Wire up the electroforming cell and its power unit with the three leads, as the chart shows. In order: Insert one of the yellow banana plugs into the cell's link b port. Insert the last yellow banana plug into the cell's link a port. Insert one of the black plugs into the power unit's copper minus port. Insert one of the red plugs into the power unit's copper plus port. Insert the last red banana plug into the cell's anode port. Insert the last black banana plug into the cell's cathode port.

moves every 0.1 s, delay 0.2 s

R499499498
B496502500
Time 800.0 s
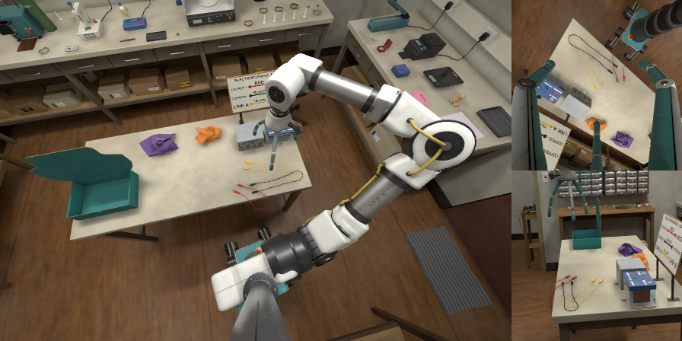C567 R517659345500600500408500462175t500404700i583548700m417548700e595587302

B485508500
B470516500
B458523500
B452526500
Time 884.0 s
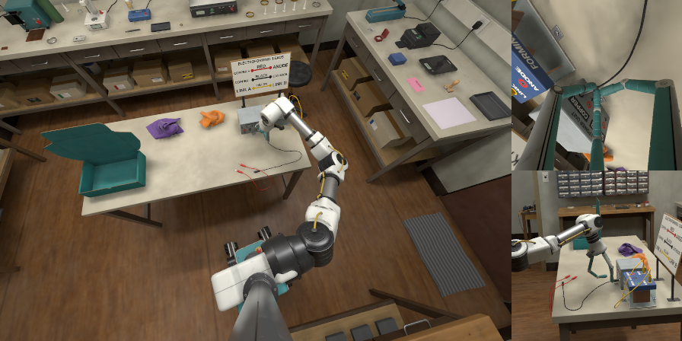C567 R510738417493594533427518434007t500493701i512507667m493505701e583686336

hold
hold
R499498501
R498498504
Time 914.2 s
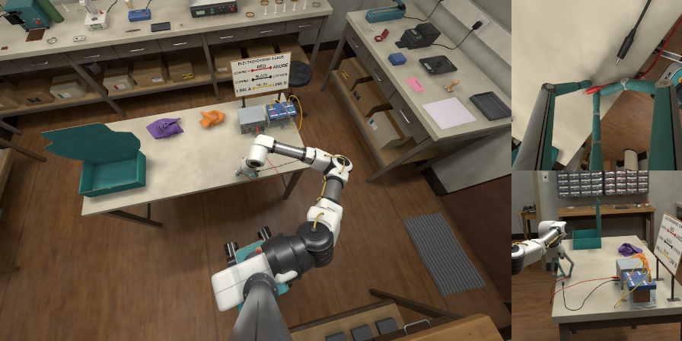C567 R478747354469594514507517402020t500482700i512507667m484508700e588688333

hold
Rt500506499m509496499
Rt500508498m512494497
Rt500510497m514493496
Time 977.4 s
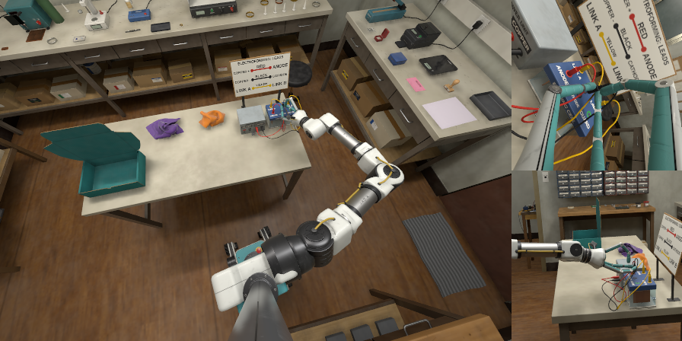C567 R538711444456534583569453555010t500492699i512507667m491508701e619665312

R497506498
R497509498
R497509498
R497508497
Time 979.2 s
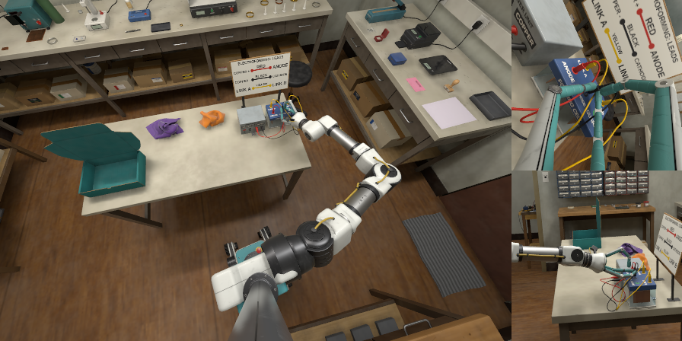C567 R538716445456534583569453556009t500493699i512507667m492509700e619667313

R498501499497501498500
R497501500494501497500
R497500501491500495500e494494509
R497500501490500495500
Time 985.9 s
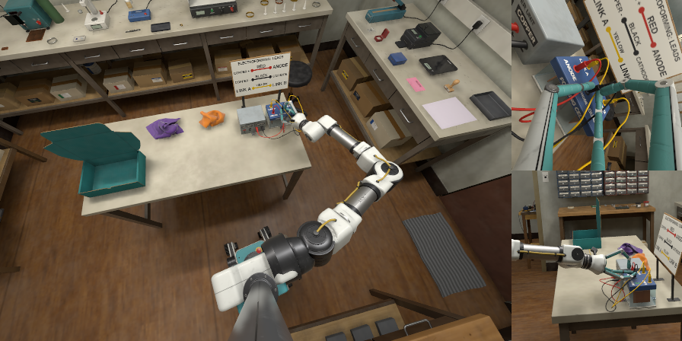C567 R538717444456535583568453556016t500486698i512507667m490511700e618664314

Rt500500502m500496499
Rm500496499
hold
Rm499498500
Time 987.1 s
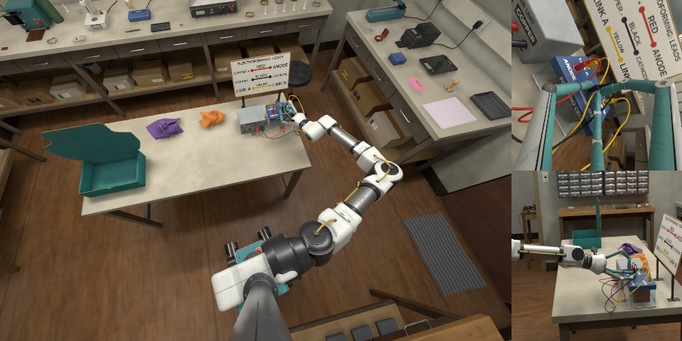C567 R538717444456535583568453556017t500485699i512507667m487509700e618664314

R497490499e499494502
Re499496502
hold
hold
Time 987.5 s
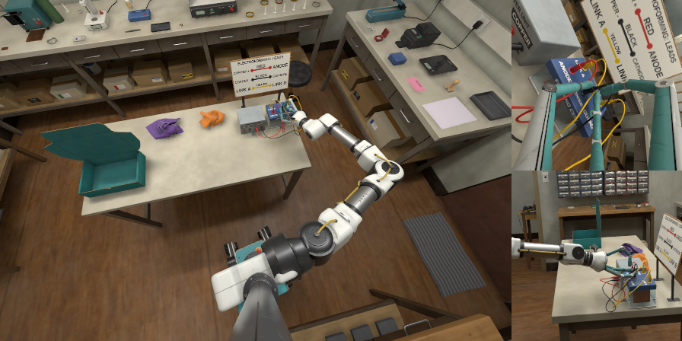C567 R538714445456535583568453556017t500485699i512507667m486508700e618662314

hold
hold
Rt500509500m508495500
hold
Rt500510500
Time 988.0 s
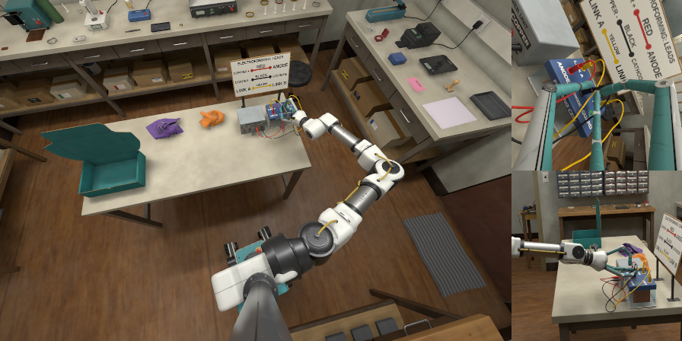C567 R538714445456535583568453556016t500485699i512507667m487508700e618662314

Rt500512499
Rt500514498m507494497
Rt500513497m513490495
Rt500509495m514487493
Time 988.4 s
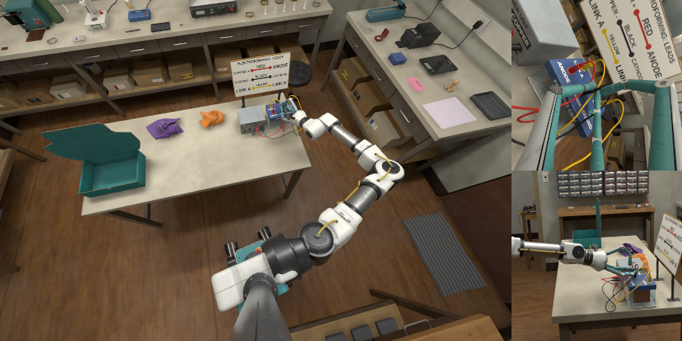C567 R538714445456535583568453556009t500494701i512507667m489509702e618662314

Rt500506495
Rt500501496
Rt500500496
Rt500500497m512489495
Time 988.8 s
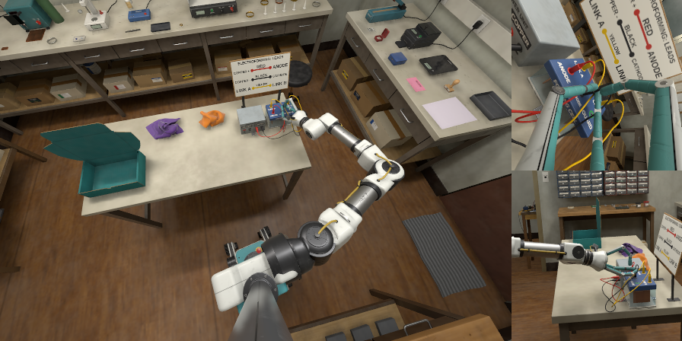C567 R538714445456535583568453556007t500495699i512507667m491507700e618662314

hold
R497499496
hold
hold
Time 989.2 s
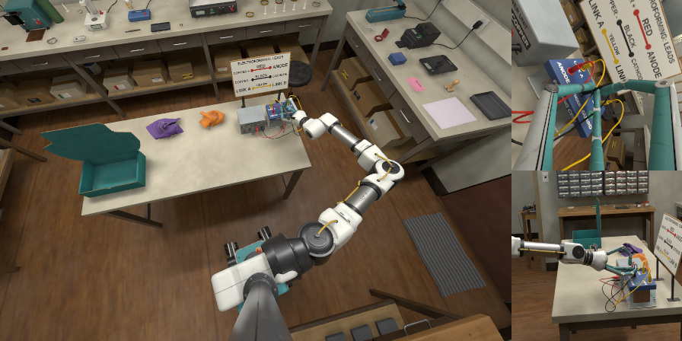C567 R538714445456535583568453556008t500490697i512507667m494504699e618662314

R497502496
R497505496
R498508495
R499510495500501500500
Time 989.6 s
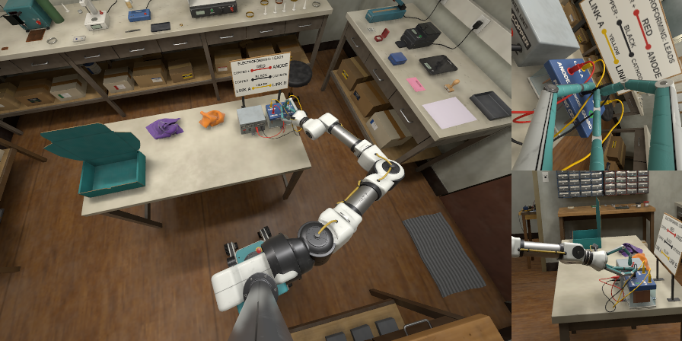C567 R538714445456534583568453556007t500490697i512507667m494504699e618662314

R499512494
R499513495
Rt500502500
R500511497499500499500m507488496
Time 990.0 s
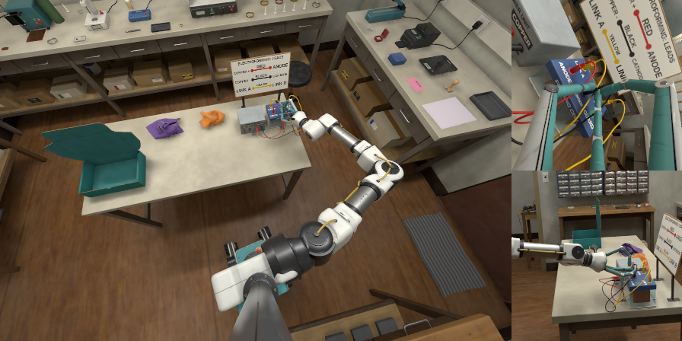C566 R538715445456533583569453555006t500492696i512507667m496506699e618664315

Rt500500501m506487496
hold
hold
hold
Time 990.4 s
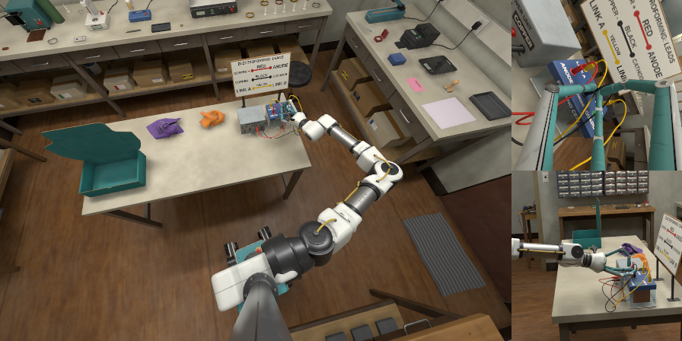C566 R538715446456533583569453555006t500493696i512507667m496508700e619664315

R501512497
R501514497
hold
R502514497
hold
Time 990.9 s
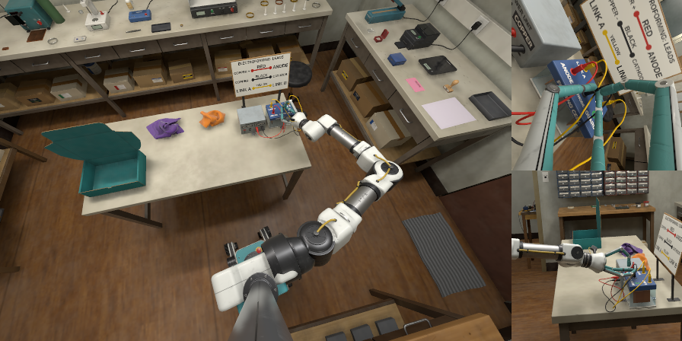C566 R538715446456532584569453555006t500494696i512507667m496508700e619664316

hold
R502516497
R502517497
hold
R502517498
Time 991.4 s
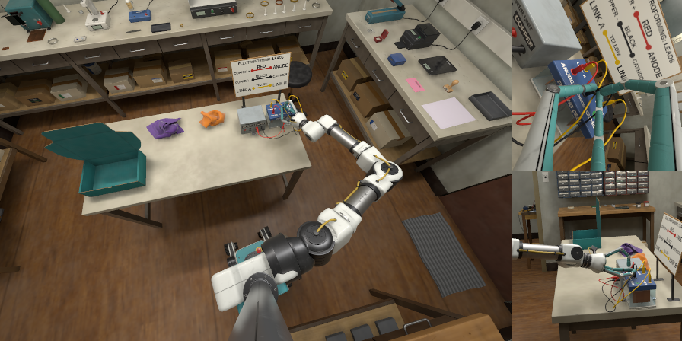C566 R538715446455532584569453555006t500494696i512507667m497509700e619664316

hold
hold
R502519498
R503520498
R503521498
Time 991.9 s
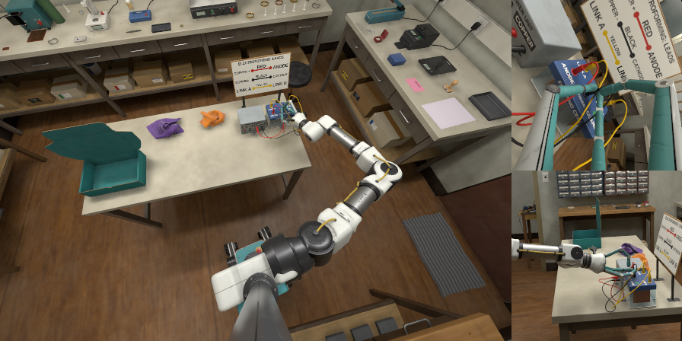C566 R538715446455532584569453555006t500495696i512507667m497509700e619665316

R503520498
Rt500503499m494484499
Rt500506498m483487503
Rt500507498m481488504
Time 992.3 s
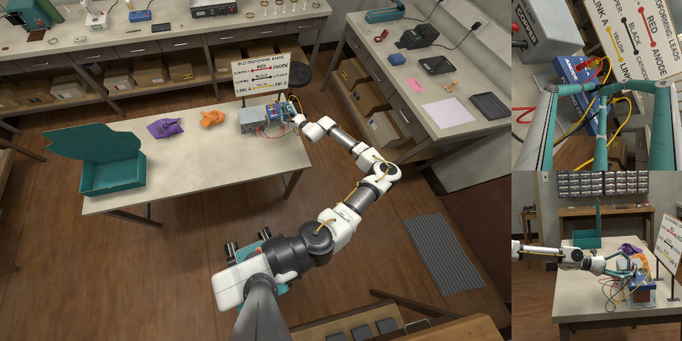C566 R538718445456533583569453555013t500489698i512507667m508511696e618665315

Rm481488504
hold
hold
hold
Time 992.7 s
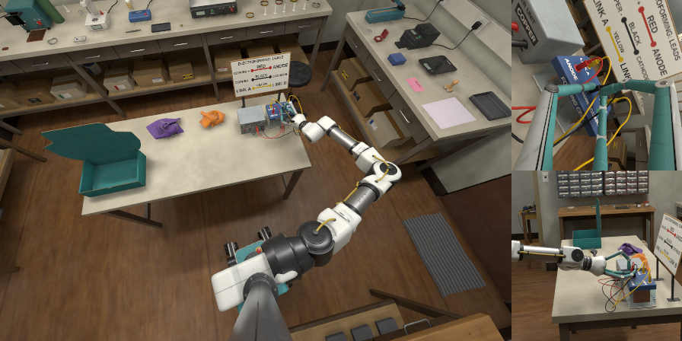C566 R538718445456533583569453555012t500491697i512507667m505513697e618665315

R499506497
R499502498
R498499498
R498497498
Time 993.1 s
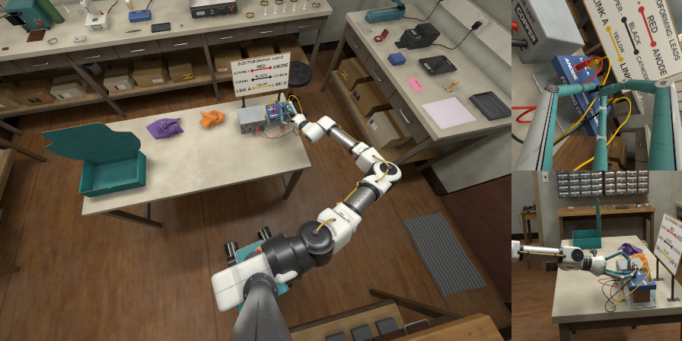C566 R538718445456533583569453555012t500491697i512507667m504513698e618665315

R497497498
hold
hold
hold
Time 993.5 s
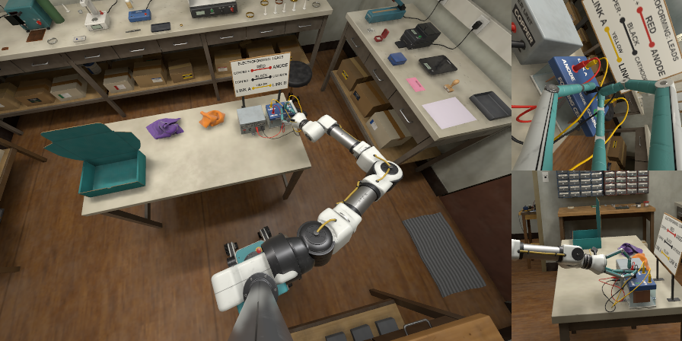C566 R538717445456534583569453555010t500491697i512507667m498511699e618664315

R498503496
hold
Rt500497500m493504500
Rt500495500m488507500
Rt500493500m488506499
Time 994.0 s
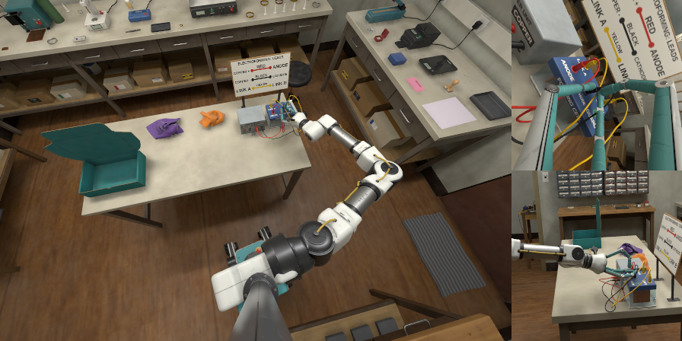C567 R538716445456534583569453555010t500491697i512507667m498511700e618664315

Rt500497500m494503500
Rt500500501m499496500
Rt500501502m500493501
Rm500493501
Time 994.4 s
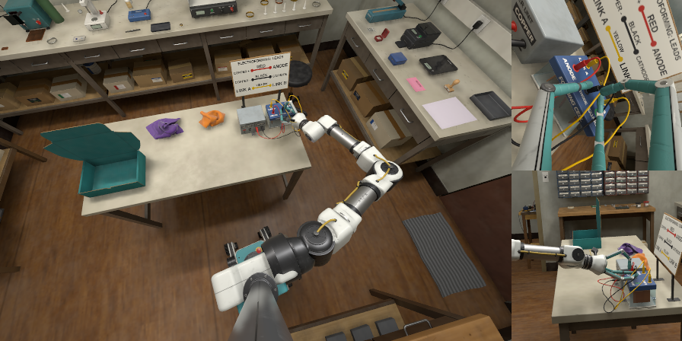C567 R538717445456534583569453556021t500485697i512507667m487517699e618664314

hold
Rm499498500
Rt500499500
hold
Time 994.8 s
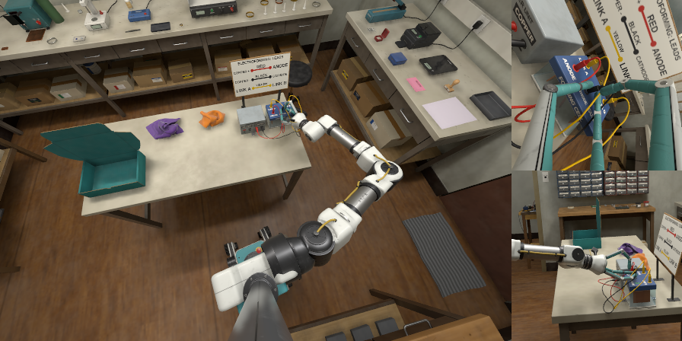C567 R538717445456534583569453556016t500485699i512507667m488509700e618664314

hold
hold
Rt500502500m501498500
hold
Rt500502500
hold
Rm501499500
Rm501498500
hold
Rm501498500
Rm501498500
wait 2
R496497497m501498499
R496495498
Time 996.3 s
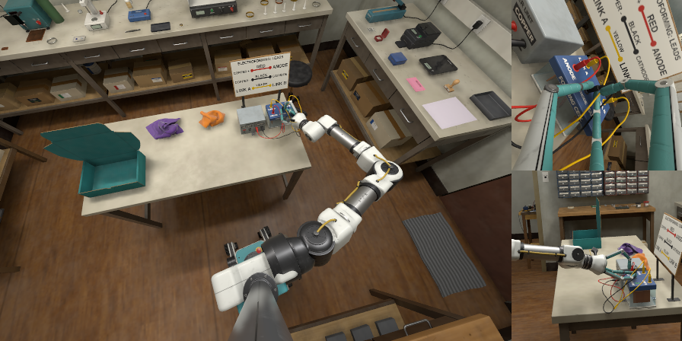C567 R538717445456534583569453556014t500487699i512507667m489507700e618664314

R496493498m500498499
R496492498
R496492498t500501500m501500499
R496492497m502501499
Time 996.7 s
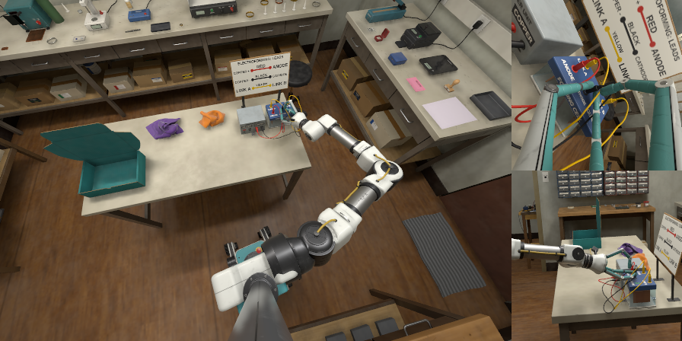C567 R538716445456535583569453556014t500486699i512507667m488505699e618663314

R496494497t500502500m503502499
Rm504502499
Rm504501500
Rm501499501
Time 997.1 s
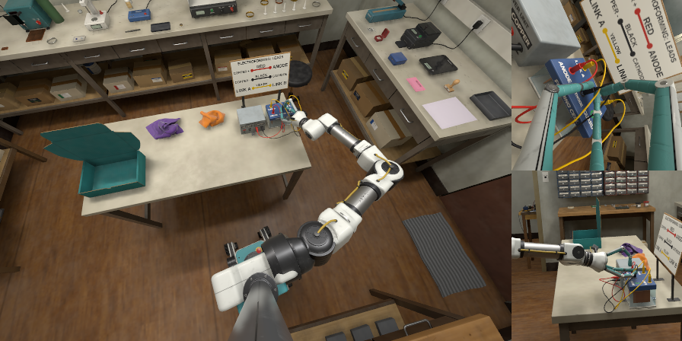C567 R538715445456534583569453556013t500487700i512507667m490508699e618663314

Rt500499500m498498501
hold
Rm496497500
Rt500507500m500496500
Rt500507500m507491500
Rt500510499m509490500
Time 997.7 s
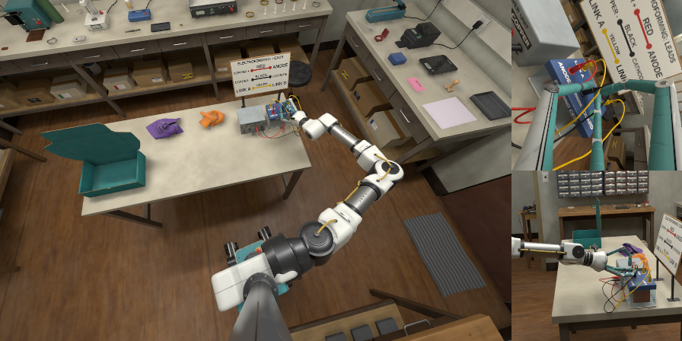C567 R538714445456534583569453556014t500487700i512507667m489507699e618663314

Rt500512497m510489499
Rt500515496m513486496
Rt500516494m516482492
Rt500514494m513482492
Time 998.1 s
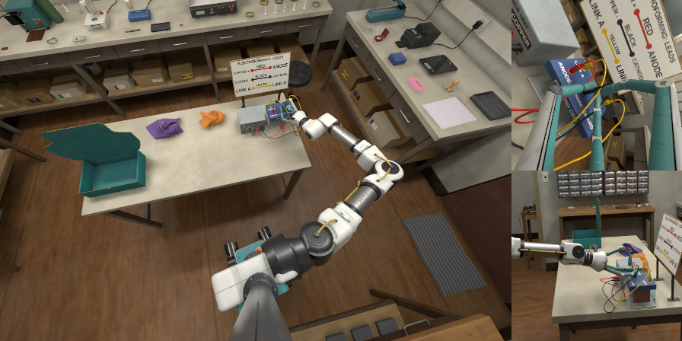C567 R538714445456534583569453555008t500493700i512507667m491507703e618663314

Rt500513493m510481492
hold
hold
hold
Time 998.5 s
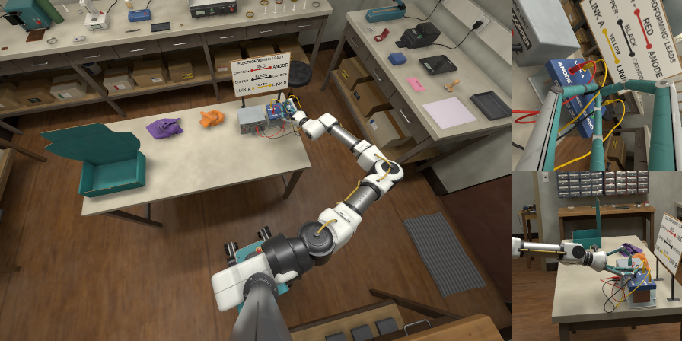C567 R538714445456534583569453555006t500495699i512507667m492507702e618663314

hold
R496502496
R496504495
R496506495
R497508495
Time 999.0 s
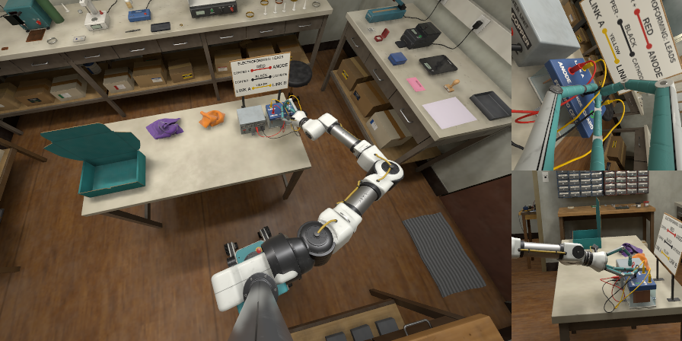C567 R538714445456534583569453555006t500496698i512507667m492508702e618663314

R498510495
R498511495
hold
Rt500493504m501490496
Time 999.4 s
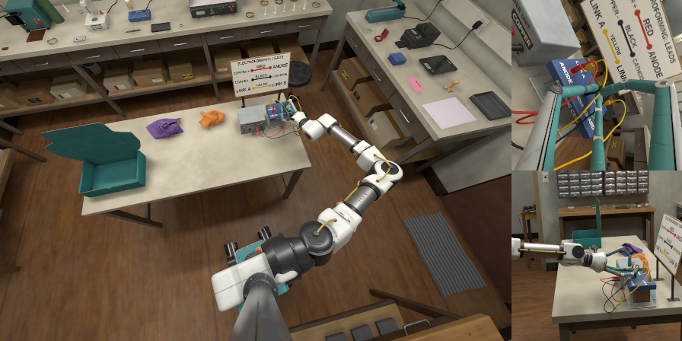C566 R538715445456533583569453555006t500498697i512507667m494510702e618664315

Rt500490506m500485495
Rt500489506m499480494
Rt500488505m503478493
Rm505477493
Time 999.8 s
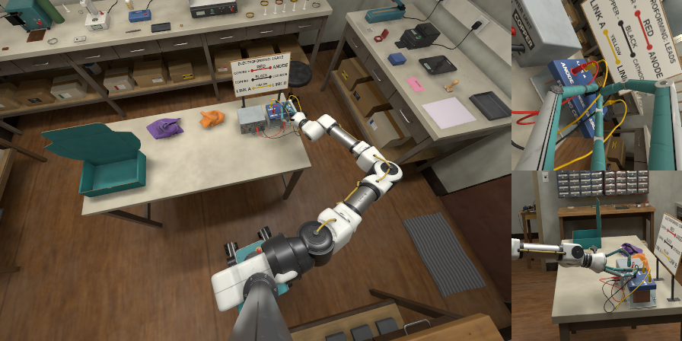C566 R537715446456533583569453555008t500493700i512507667m493508700e618664315

Rt500497500m506477494
hold
R495504493
R494506493t500519493m489501505
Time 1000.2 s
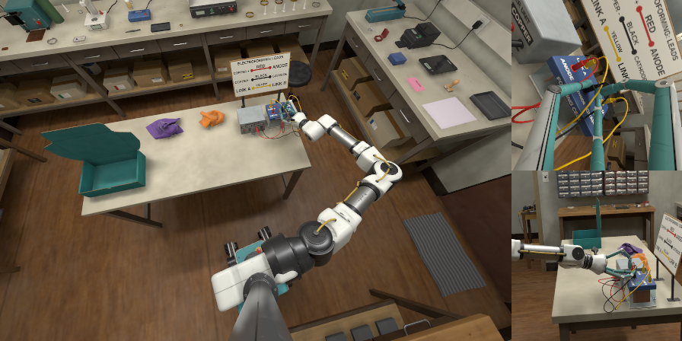C567 R538717446456533584569453555010t500482704i512507667m500503697e617664314

R495507493t500524492m484501506
R496507493t500525491m479498506
Rt500523490m480491504
R500502497m492483498
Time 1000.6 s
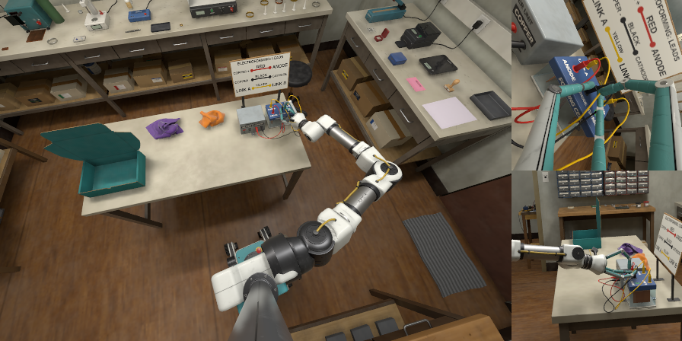C567 R537718445456534583569453555010t500494700i512507667m495513701e618665314

Rt500511494m501481495
hold
Rt500488504
Rt500483506
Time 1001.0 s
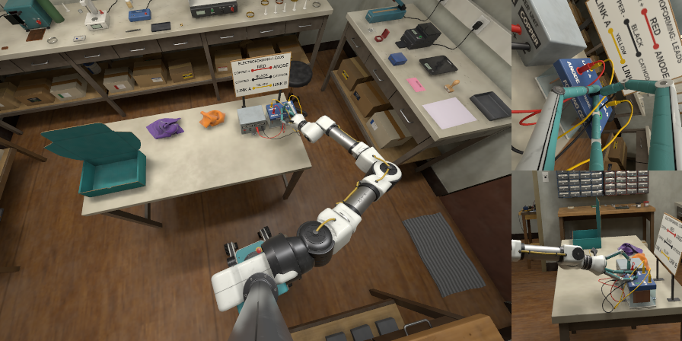C567 R537719444456534583568453556011t500499697i512507667m479509704e619665314

Rt500480505m508501496
Rt500486500m509511496
Rt500495498m508516496
Rt500503498m503509497
